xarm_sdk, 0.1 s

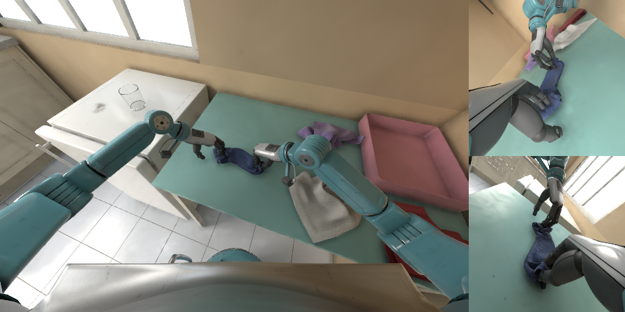R 456 -92 837, 8 9 -99, 67 73 12, 0, tips 15 36 125, 22 50 125, 4 50 126. L 498 91 843, 2 -11 -99, -22 97 -11, 49, tips 15 -15 124, 21 -79 125, 4 -79 125. Base. Head 0 55. Camera 147 0 1334, 57 0 -82, 0 -100 0
right.set_servo_cartesian([455.7, -92.4, 837.4, 173.1, -0.1, 137.6])
right.set_gripper_position(0)
right.move_thumb(14.8, 35.7, 125.5)
right.move_index(22.5, 49.6, 125.5)
right.move_middle(4.4, 50.0, 125.9)
left.set_servo_cartesian([497.6, 90.7, 842.7, -173.4, -0.3, -167.0])
left.set_gripper_position(437)
left.move_thumb(15.1, -14.7, 124.2)
left.move_index(21.1, -79.1, 125.0)
left.move_middle(4.1, -79.2, 125.1)
base.move(0.0, 0.0, 0.0)
head.move(0.0, 54.9)

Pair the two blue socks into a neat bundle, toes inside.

right.set_servo_cartesian([455.0, -93.3, 833.4, 173.4, -0.2, 137.6])
right.move_thumb(17.1, 60.5, 116.4)
right.move_index(19.2, 34.6, 118.9)
right.move_middle(4.8, 42.2, 122.0)
left.set_servo_cartesian([499.8, 83.9, 841.4, -173.4, -0.2, -167.0])
left.set_gripper_position(438)
left.move_thumb(15.2, -14.9, 124.2)
left.move_index(21.1, -79.2, 125.0)
left.move_middle(4.1, -79.3, 125.1)
base.move(-0.1, 0.0, 0.0)
